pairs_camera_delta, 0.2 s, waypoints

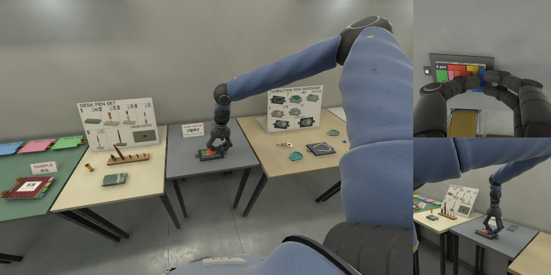R 75 72 838, 0 73 68, 99 -12 12, 5, tips 0 -15 159, 15 12 160, -15 12 161. Camera 1444, 0 -73 -68

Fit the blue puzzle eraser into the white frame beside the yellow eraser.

position x=-1 y=+3 z=+4 rotation rx=+0.1 ry=+0.3 rz=+0.1 grip=-5 thumb thumb_x=+0 thumb_y=+5 thumb_z=-3 index index_x=+0 index_y=-3 index_z=-1 middle middle_x=+0 middle_y=-5 middle_z=-2
